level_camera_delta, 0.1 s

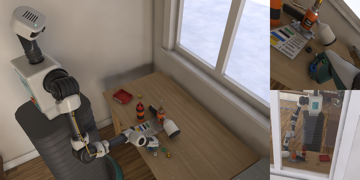R 44 1198 772, 0 100 0, 87 0 50, 24, tips 15 27 124, 24 66 126, 7 66 125, -10 43 56, -22 42 51. Base. Camera 1213, -3 66 75, 100 5 0

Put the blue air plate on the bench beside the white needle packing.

R500500500500500500485t501507499i500496499m500498499r500500500l500500500 B500500500
